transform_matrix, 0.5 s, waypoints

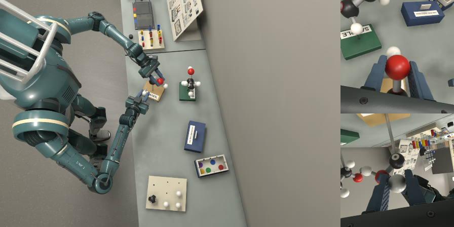R 441 34 163, 47 82 -32, -87 49 0, 25. L 529 95 167, 55 -54 -64, -70 -72 0, 34. Base. Camera 430 -539 1292, 11 36 -93, 99 -13 6
right matrix: -0.163 -0.870 0.466 0.441 -0.278 0.494 0.824 0.034 -0.947 0.005 -0.322 0.163; gripper: 0.025
left matrix: 0.459 -0.697 0.552 0.529 -0.445 -0.718 -0.536 0.095 0.769 0.000 -0.639 0.167; gripper: 0.034
base: 0.000 0.000 0.000

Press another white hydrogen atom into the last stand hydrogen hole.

right matrix: -0.165 -0.865 0.473 0.447 -0.277 0.501 0.820 0.046 -0.947 0.004 -0.323 0.137; gripper: 0.015
left matrix: 0.459 -0.697 0.551 0.528 -0.444 -0.717 -0.537 0.096 0.769 0.002 -0.639 0.168; gripper: 0.000
